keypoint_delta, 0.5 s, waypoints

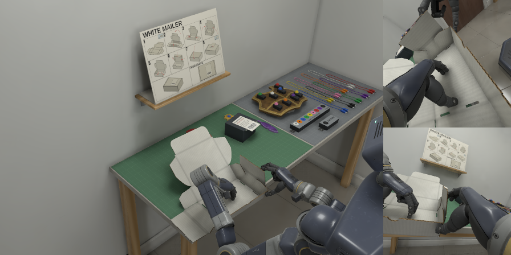R 298 1105 1175, -68 64 36, -24 -65 72, 84, tips 15 -3 125, 24 95 125, 7 96 125, -10 40 66, -22 39 60. L 134 1174 1127, -1 100 2, -74 1 -68, 78, tips 15 1 124, 23 -93 125, 6 -91 124, -10 -40 65, -22 -39 59. Base. Camera 1952, 0 58 81, 100 -1 0

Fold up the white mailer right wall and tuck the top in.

R443480525583532481525572467t500501500i500501500r500500499l501500500 L498516500507500499500500493t500498500i500500500m501498501r500500500l500500500 B500501500
